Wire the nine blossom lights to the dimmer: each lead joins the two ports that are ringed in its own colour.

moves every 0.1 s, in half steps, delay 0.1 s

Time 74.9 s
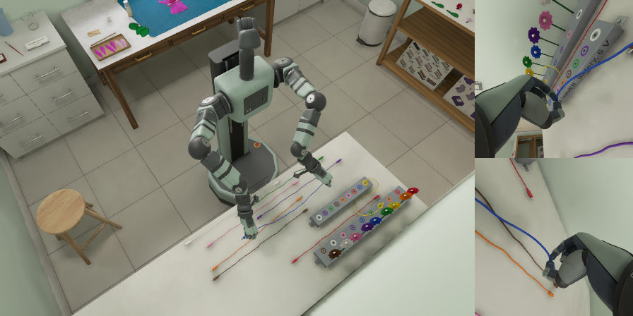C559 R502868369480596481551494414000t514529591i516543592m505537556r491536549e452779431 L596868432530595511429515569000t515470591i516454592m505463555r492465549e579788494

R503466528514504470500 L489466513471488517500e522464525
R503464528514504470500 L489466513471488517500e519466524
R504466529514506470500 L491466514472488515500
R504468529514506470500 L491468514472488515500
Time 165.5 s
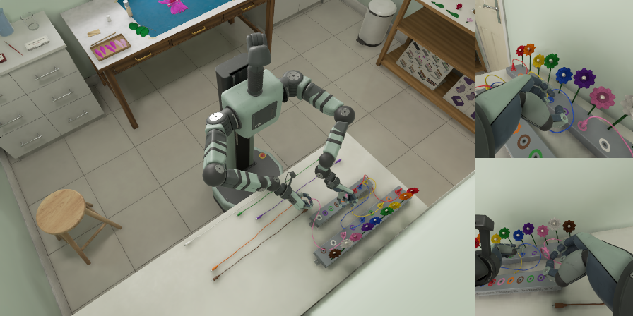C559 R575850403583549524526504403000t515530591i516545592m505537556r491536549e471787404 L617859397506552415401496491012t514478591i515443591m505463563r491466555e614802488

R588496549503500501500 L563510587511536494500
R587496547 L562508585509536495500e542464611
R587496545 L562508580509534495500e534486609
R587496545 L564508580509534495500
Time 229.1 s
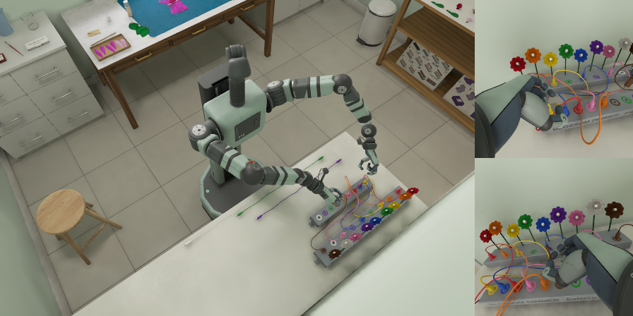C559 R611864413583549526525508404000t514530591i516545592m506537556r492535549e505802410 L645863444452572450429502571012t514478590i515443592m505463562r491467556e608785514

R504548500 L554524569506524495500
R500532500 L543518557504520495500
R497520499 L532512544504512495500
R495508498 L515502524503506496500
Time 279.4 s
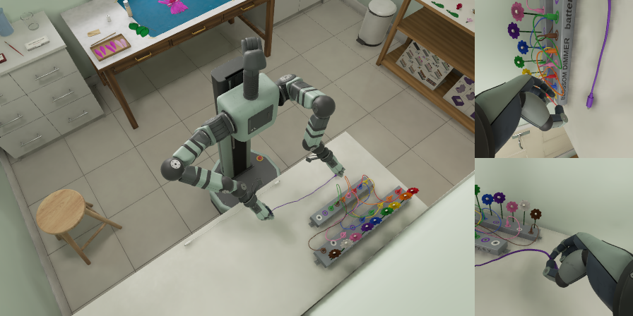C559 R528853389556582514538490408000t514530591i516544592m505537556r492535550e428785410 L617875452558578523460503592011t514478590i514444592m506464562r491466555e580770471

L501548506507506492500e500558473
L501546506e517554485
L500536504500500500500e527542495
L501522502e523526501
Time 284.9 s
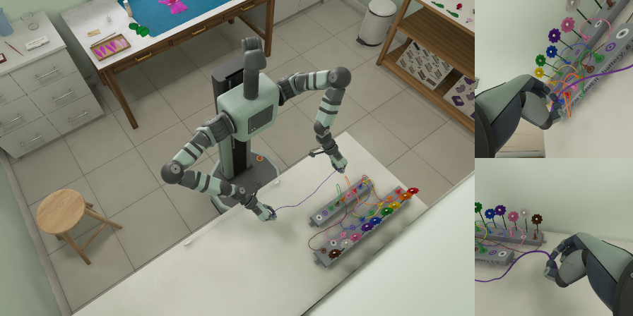C559 R531854388569570519533493406000t514530591i516544592m505537556r492535550e427790409 L611858442520598491438520576000t514470590i516456592m506463555r491465550e597756497

R498502496504502491500 L496486484475488522500e529510530
R498500496503502492500 L495488487475488522500e528512528
R498498496503502492500 L496490488475488522500
R499498498505502493500 L496494488475488522500
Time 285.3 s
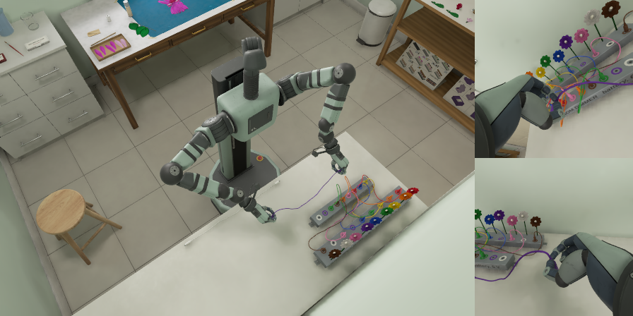C559 R531855387573565520532494405000t514530591i516544592m505537556r492535550e425793409 L610855438505596474427522565000t514470590i516456592m506463555r491465550e603758503

R501496497504502491500 L496494488474488520500
R500494496504502491500 L496496488473488521500
R498494496504502491500 L494496489474488523500
R499494498504502491500 L494496489475488522500
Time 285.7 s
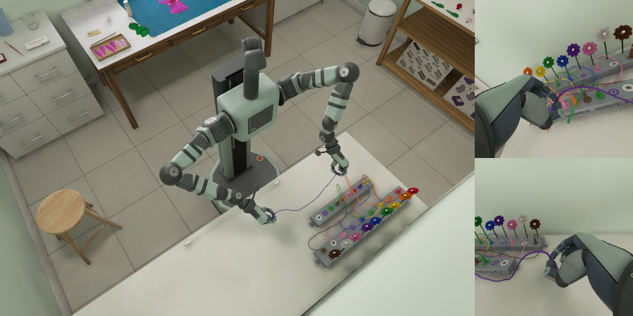C559 R531854386578559521530496405000t514530591i516544592m505537556r492535550e424795409 L608854434493589455418521554000t514470590i516456592m506463555r491465550e609762509

R499496498505502493500 L494496489475488522500
R498494496505502493500 L496498488475488522500
R498494496504502491500 L496498488475488522500
R498496496504502491500 L494496489475488522500
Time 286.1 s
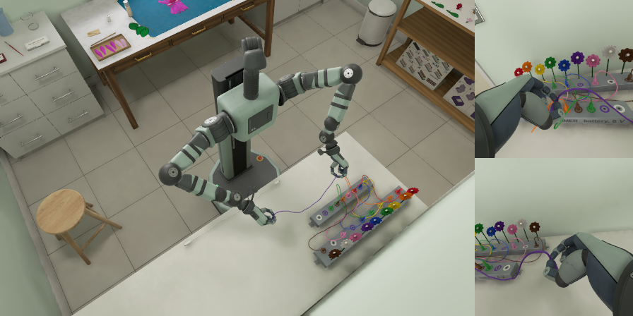C559 R531853385582553522528497404000t514530591i516544592m505537556r492535550e423796410 L607853430484577438411515543000t514470590i516456592m506463555r491465550e614768513

R499496498504502491500 L494496488475488522500
R499494498504502491500 L494498488475488522500
R498494496504502491500 L496498488475488522500
R498494496503502494500 L497496490478488518500
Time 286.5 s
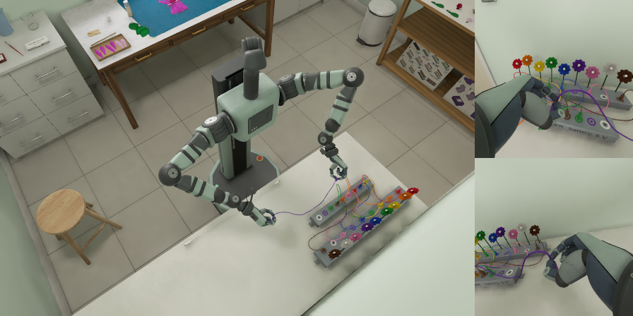C559 R531852384585547523526499404000t514530591i516544592m505537556r492535550e423798410 L606852427478561424405506532000t514470590i516456592m506463555r491465550e619776515

R499496498502502495500 L496496493482492514500
L495498496489496510500
R501498502 L498500501496498505500
hold
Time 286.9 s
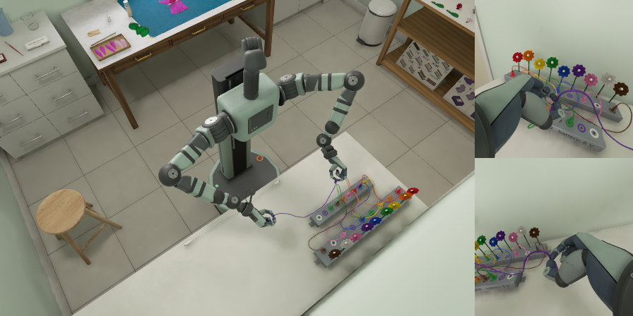C559 R531851383587544523525500403000t514530591i516544592m505537556r492535550e422799410 L605851425477550416404500526000t514470590i516456592m506463555r491465550e621781515

hold
hold
hold
hold
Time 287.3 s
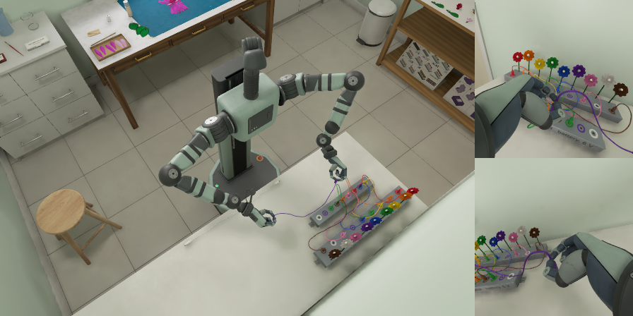C559 R531851383587544523525500403000t514530591i516544592m505537556r492535550e422799410 L605851425477550416403500526000t514470590i516456592m506463555r491465550e621781515

R500498504 L501500502
hold
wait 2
R507504496500496500500 L507504483500494500500
R517510489501494502500 L517510459499488503500
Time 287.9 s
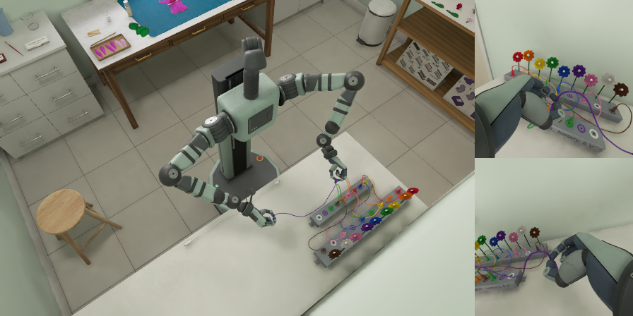C559 R531851383587544523525500403000t514530591i516544592m505537556r492535550e423799410 L605851425477550416403500526000t514470590i516456592m506463555r491465550e621781515

R524516481501492502500 L529516435500484504500
R529520478498488501500 L537522420500480504500
R536522474497486504500 L541522414500476504500t501496499i501503498m500500501
R542524472497484504500 L540522412500476504500i501504498
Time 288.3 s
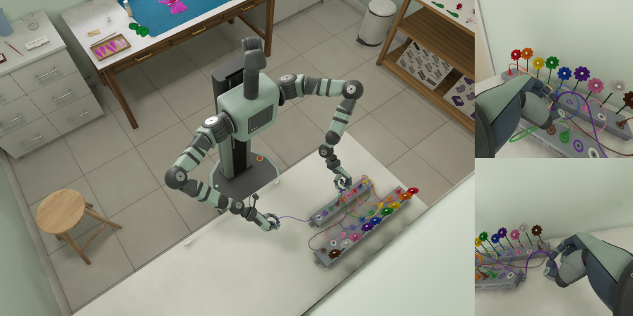C559 R536855379585544529532500405000t514530591i516544592m505537556r492535550e431797405 L611855411486549414401497515000t514470590i516456592m506463555r491465550e618785502

R542526469497482504500 L539522414500476504500t501495498m500500499r500499499
R542528469497482504500 L538524417500478504500t501494498i501505497r500499498
R543526471499484503500 L531532425499482503500t501494497i501506496m500500498
R542526472499484503500 L525540440499488503500t501493497i501507496
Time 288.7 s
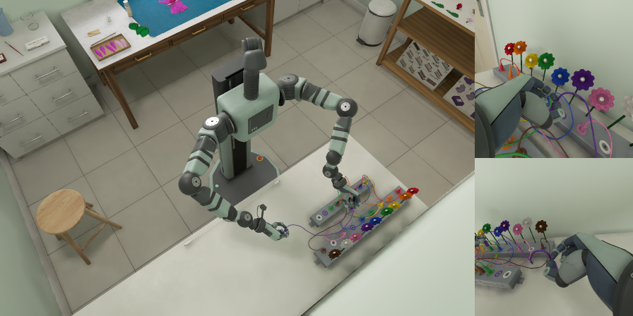C559 R546861372579547539544500410000t514530591i516544592m505537556r492535550e445798399 L621861391499549413400493497000t515469590i516456592m506463555r491464549e611796486

R538522473497486504500 L518542457m500499499
R532518479497488504500 L512542471500498500500r500499499
R526514484498490501500 L506534486t500494498i500506497m500500499
R517510489498494501500 L502520495499500498500t501496499i500504498
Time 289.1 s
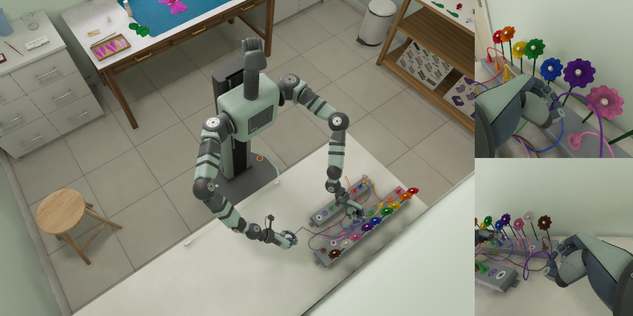C559 R554867366573549547554500416000t514530591i516544592m505537556r492535550e458802396 L625870380503549413401491492000t515469590i517456592m506462553r491464547e603806476

R509504495498496501500 L500508500t500497499i500503498m500501501r500501501
Li501504498m500500502r500501502
Lm500500502
Lm500500502r500501502
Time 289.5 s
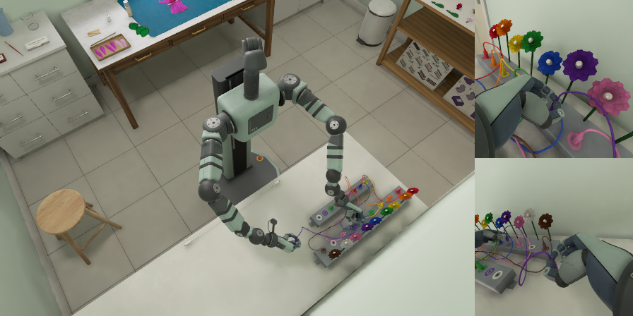C559 R556869365571550550557500418000t514530591i516544592m505537556r492535550e462805396 L625873379504549413401492492000t514469591i516455592m506463554r491464548e602809475

hold
hold
L502500504
hold
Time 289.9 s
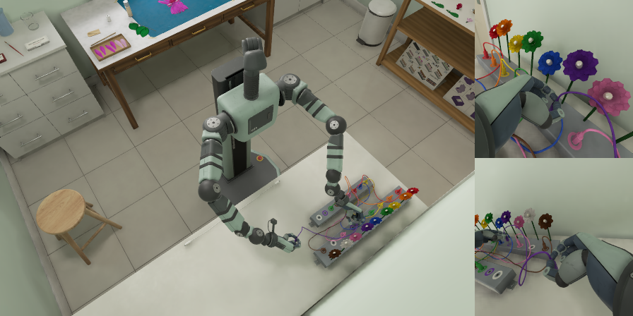C559 R556869365571550550557500418000t514530591i516544592m505537556r492535550e462805396 L625873379504549413401492492000t514469591i516456592m506463556r491465550e602809475

L502498504
hold
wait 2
L496502502
L496506500
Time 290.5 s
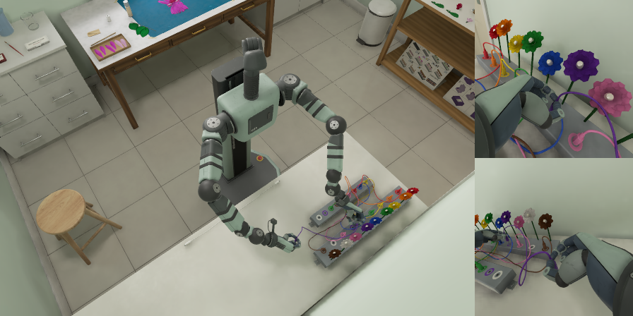C559 R556869365571550550557500418000t514530591i516544592m505537556r492535550e462805396 L625873379504549413401492491000t514469591i516456592m506463556r491465550e602809475

L496506500
L499506503
L500506504
L499504503
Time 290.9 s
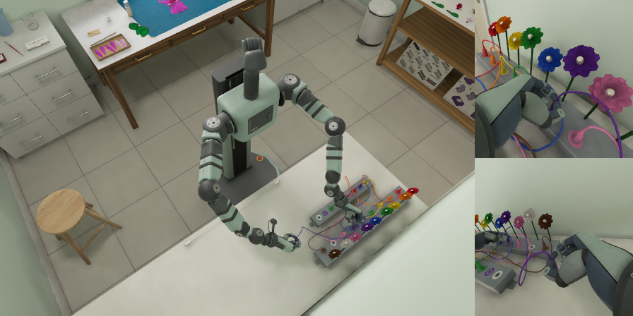C559 R556869365571550550557500418000t514530591i516544592m505537556r492535550e462805396 L625875378504549413401492491000t514469591i516456592m506463556r491465550e601810475

L499502503
L497502504
L498500505
L502500508
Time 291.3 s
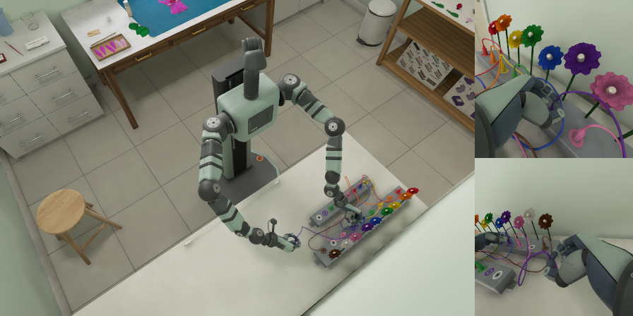C559 R556869365571550550557500418000t514530591i516544592m505537556r492535550e462805396 L624876378504549413401492492000t514469591i516456592m506463556r491465550e601811474

L505502506
L506502503
L502504504t501496498
L497506504t501495498i501505497
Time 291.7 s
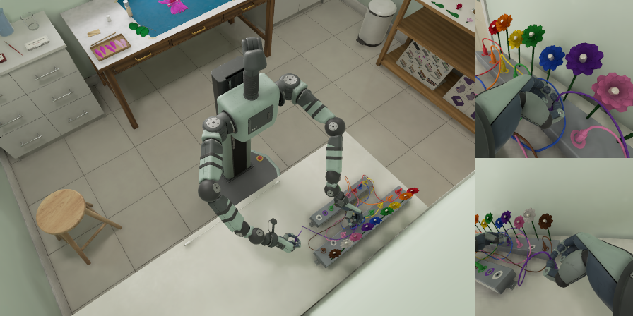C559 R556869365571550550557500418000t514530591i516544592m505537556r492535550e462805396 L625876379504549413401492492000t514470591i516456592m506463556r491465550e601811475

L498506505m500500499r500499499
L499508507t500494497i500506496m500500498r500499498
Lt500493497i500507496
Lm500499498
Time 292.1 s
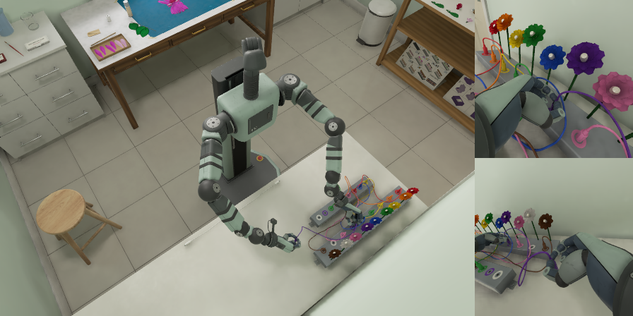C559 R556869365571550550557500418000t514530591i516544592m505537556r492535550e462805396 L625877379504548413401492491000t515469590i516455592m506463554r491464548e601812475

Lt500493497r500500499
hold
L498506505
L495506507
L493506508
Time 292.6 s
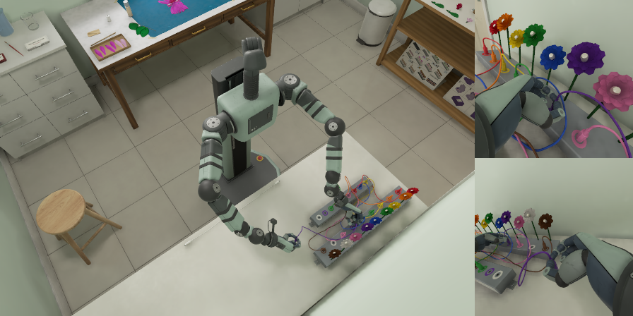C559 R556869365571550550557500418000t514530591i516544592m505537556r492535550e462805396 L625877379504548413401492491000t515469591i516455592m506462553r491464547e601812475

L496508505
L499512503
L499518503
L500524504
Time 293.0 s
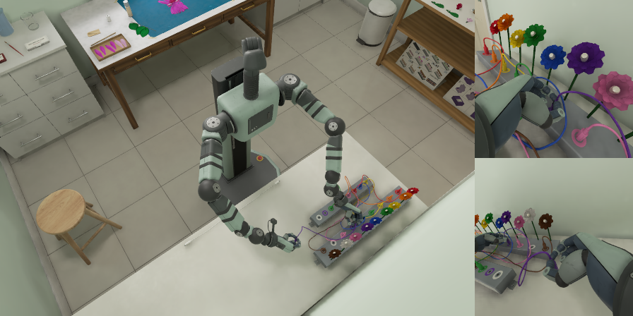C559 R556869365571550550557500418000t514530591i516544592m505537556r492535550e462805396 L625877379504548412401492491000t515469591i516455592m506462553r491464547e601812475

L497534506
L492540506
R503500501 L488546508
L489546510
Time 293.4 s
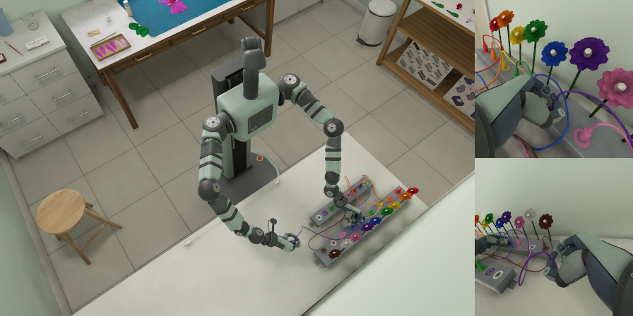C559 R556869365571550550557500418000t514530591i516544592m505537556r492535550e462805396 L625879379504547412401493491000t515470590i516456592m506462553r491464547e600814474

L489548510
L490544512
L492532511
L495518507
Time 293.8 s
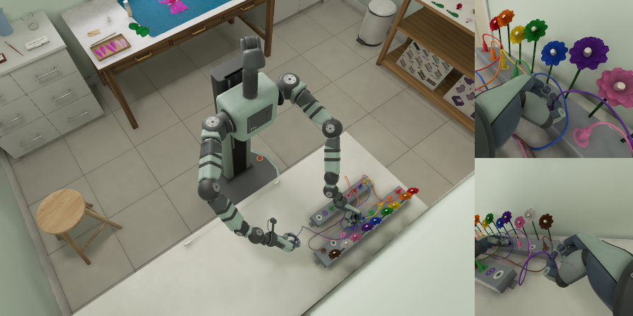C559 R556869365571550549557500418000t514530591i516544592m505537556r492535550e463805396 L625879379505546411401493491000t516470590i516456591m506462553r491464547e599815474

L497510506
L498502505
L500502504
hold
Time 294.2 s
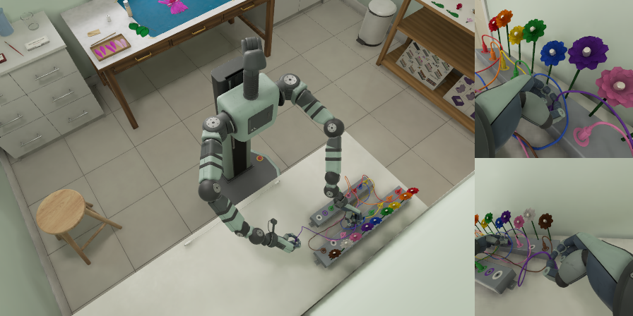C559 R557869365571550550557500418000t514530591i516544592m505537556r492535550e462805396 L625879379504549413401492491000t515470590i516456592m506462553r491464547e600813474

hold
hold
R510492515500508500500 L500502504t500494497i501505496
R521486527503516501500 L500500504t500499499i500498499m500501504r500501503
R533480542503524501500 L499496507t500506501i499490499m499502508r501502506
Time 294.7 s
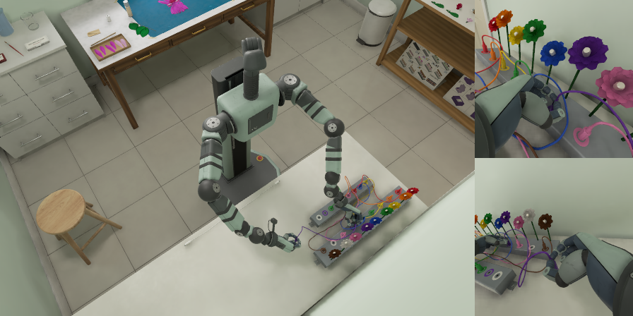C559 R557868366572550548555500417000t514530591i516544592m505537556r492535550e462804396 L625879379504549413401492491000t515470590i516456592m506462553r491464547e600813475

R540474551502530499500 L498490514t500508501i499488500m499500507r500502506
R544472558502532499500e512482501 L499478525t500508500m500500505r500500505
R545472560503534501500 L497466538m500500502r500500503
R544470558503536501500 L493446547t500502500m500500502
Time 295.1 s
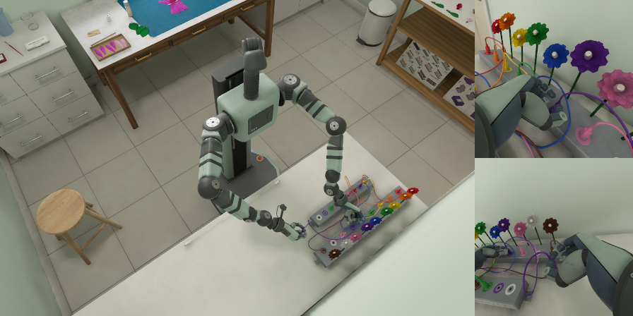C559 R566864375581549533537502407000t514530591i516544592m505537556r492535550e463799396 L625877382504549413401492491010t515477591i515444592m505463561r491466554e603810476

R544470558504536500500 L490432550m500500501
R546472557504536500500 L491428552500504500500e539452550
R545474556503534501500 L495436552500510500500
R540476551502530499500 L509458552499516498500
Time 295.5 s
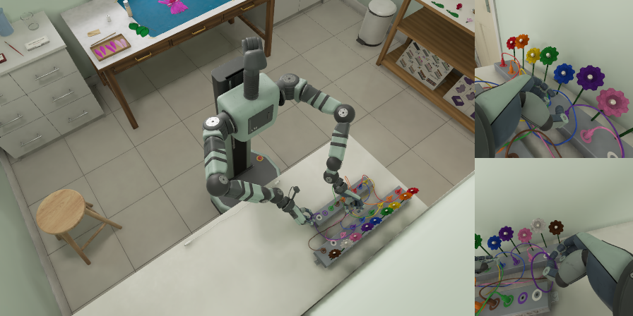C559 R576857387587549512510506401000t514530591i516544592m505537556r492535550e473794397 L623863392503549413401492493013t515478591i515443592m505463562r492466555e612799486

R535478545502528499500t501504498 L521482550499520498500
R533482542501528502500 L529494552501524497500
R537488541501530502500i501496498r500500499 L538500561501532497500
R539502536503526501500t501505498i501495498m500501499r500501499 L545502569499536498500
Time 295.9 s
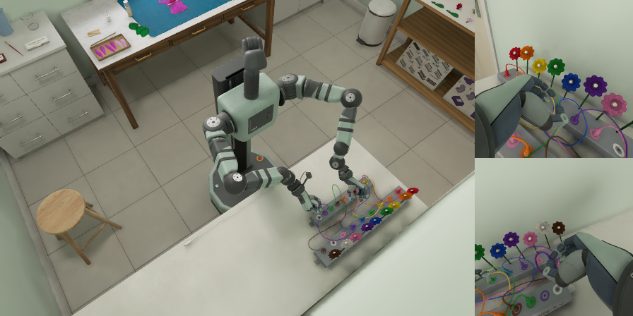C559 R584852397587548494489507401000t514530591i516544592m505537556r492535550e490800400 L627858403491549413400494507013t515478591i515443592m505463562r492466555e619790500

R536528522503518501500t501506497i501495497m500501498r500501498 L548502572496536497500
R531554507500512500500t501504498i500496498 L546500571498538496500
R523570497500506500500i499497498 L544500567498538496500
R518570495m500500501r500499501 L543502566498538496500
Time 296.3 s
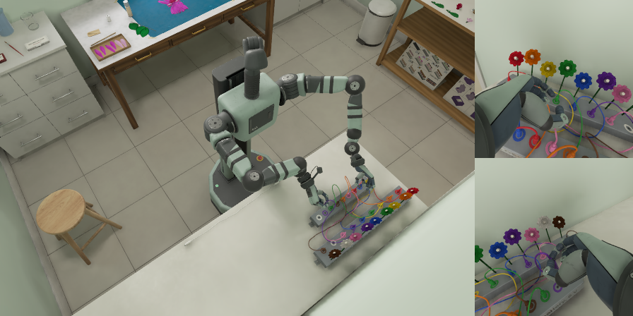C559 R593858402585549482475508404000t515530590i517544592m505538554r492536548e506811408 L637859419469549419406496534013t515478591i515443592m505463562r492466555e624789518

R512560498i500496498 L543504566500536496500
R508548503i501496498r500500501 L539502563500534496500
R501532502 L530500550498526496500
R498518501 L519500533499518498500
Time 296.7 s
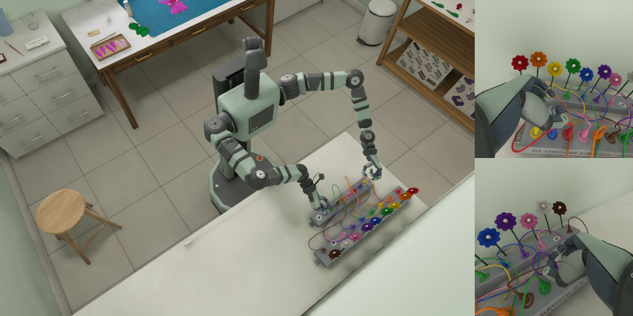C559 R597872401585549481474508404000t515530590i516544592m505538555r492535549e510814411 L647860434449550430419499558013t515478591i515443592m505463562r492466555e626792529

R496508500m500499501 L506498515
hold
hold
L497498499
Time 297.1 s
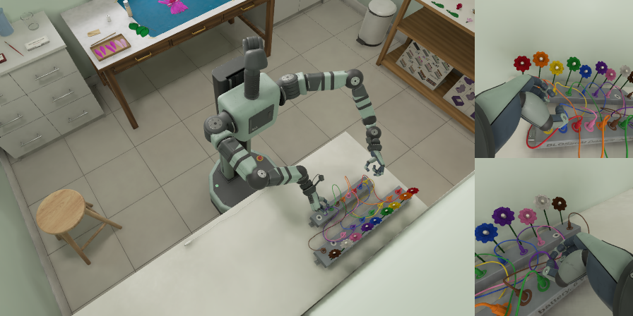C559 R597875401585549481474508404000t515530590i516544592m505537556r492535549e511814412 L650860438444550434423500564013t515478591i515443592m505463562r492466555e626794531

R498498501
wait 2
R496498500 L493498499
L492496497
hold
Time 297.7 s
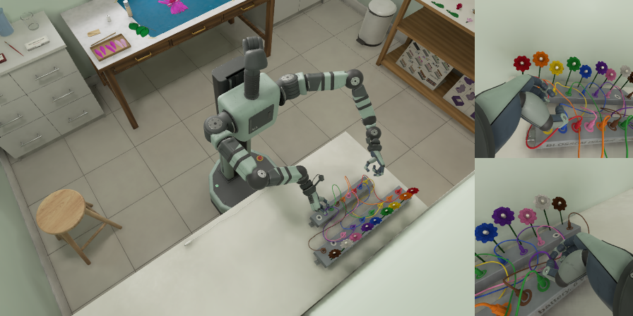C559 R597875401585549481474508404000t515530590i516544592m505537556r492535549e511814412 L649860438444550434423500564013t515478591i515443592m505463562r492466555e626794531

R497498499
hold
hold
R499504494
R501510488
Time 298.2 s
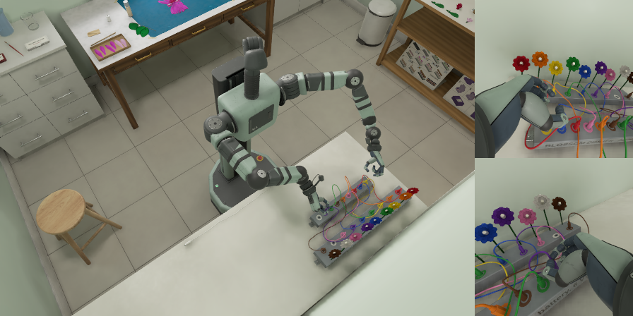C559 R597875401585549481474508404000t515530590i516544592m505537556r492535549e511814412 L649860438444550434423500564013t515478591i515443592m505463562r492466555e626794531

R501510493
R497508499
R496506502
R496504502
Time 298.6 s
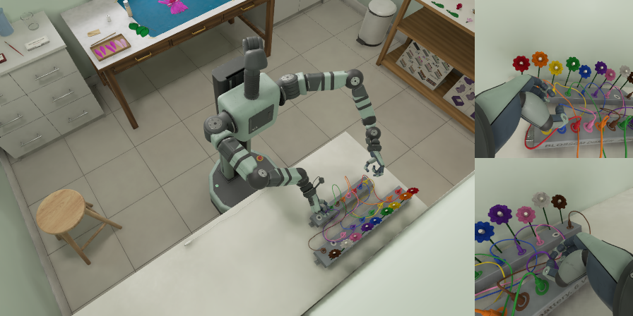C559 R598877399585549481474508404000t515530590i516544592m505537556r492535549e511814412 L649860438444550434423500564013t515478591i515443592m505463562r492466555e626794531

R497502504
R496502505
R493500504
R491500500
